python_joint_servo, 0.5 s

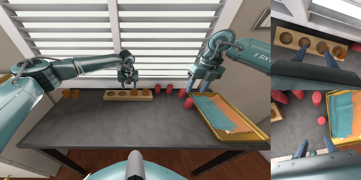R joints 101 57 -84 101 -81 103 -133, 450 -283 173, 1 0 -100, -1 -100 0, 55. L joints 96 14 -95 73 -98 80 -118, 585 40 94, 28 0 -96, 4 -100 1, 60. Torso joints 255. Base. Head 0 38. Camera 116 0 435, 79 0 -62, 0 -100 0
right.servo_j([1.762, 0.991, -1.465, 1.768, -1.418, 1.806, -2.327])
right.gripper.move(0.055)
left.servo_j([1.678, 0.248, -1.659, 1.280, -1.703, 1.396, -2.052])
left.gripper.move(0.060)
torso.move(0.255)
base.move(0.000, 0.000, 0.000)
head.move(0.000, 0.664)

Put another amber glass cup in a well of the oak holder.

left.servo_j([1.690, 0.463, -1.667, 1.409, -1.709, 1.414, -2.003])
head.move(-0.003, 0.665)
